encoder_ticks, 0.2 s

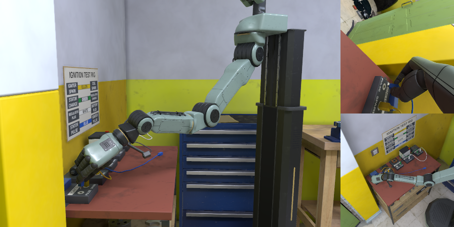R joints -23 44 53 -18 -42 -30, 879 269 78, 54 -39 -74, 67 74 10, 2, tips 22 41 148, 21 70 150, 8 54 75, -13 52 67. Torso joints 669. Base. Camera 900 1191 413, -33 -94 -14, -94 33 0
1784,2554,2654,1841,1566,1705,2,22,41,148,21,70,150,8,54,75,-13,52,67,669,0,0,2048

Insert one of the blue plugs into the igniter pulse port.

1782,2558,2638,1832,1570,1709,0,23,51,146,22,61,147,8,54,75,-13,52,67,669,0,0,2048
